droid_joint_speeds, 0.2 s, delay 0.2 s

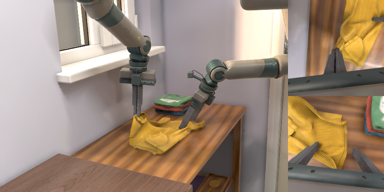R joints -16 19 -29 114 -10 -68 37, 394 -181 799, 47 -1 -88, 0 -100 2, 116. L joints 79 10 -127 96 -116 54 -150, 519 22 891, 10 0 -99, -93 -34 -9, 2. Torso joints 943. Base. Camera -99 1024 1285, 48 -83 -27, -87 -49 -5

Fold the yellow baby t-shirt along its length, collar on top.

[0.00, 0.00, 0.00, 0.00, 0.00, 0.00, 0.00, 0.09, -0.05, -0.01, -0.03, 0.00, -0.07, -0.02, 0.01, 0.99, 0.000, 0.000, 0.000, 0.00]
